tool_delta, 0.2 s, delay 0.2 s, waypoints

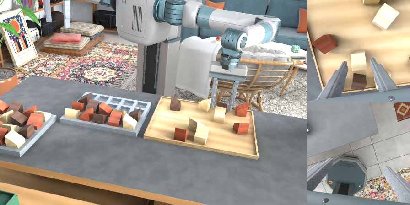R -408 363 1398, 0 100 0, -77 0 64, 128. L 297 546 1039, 0 100 0, -98 0 22, 56. Base. Camera 620, 3 47 88, 100 -7 0

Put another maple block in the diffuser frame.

R500500500 L500500534499500500500 B500499500
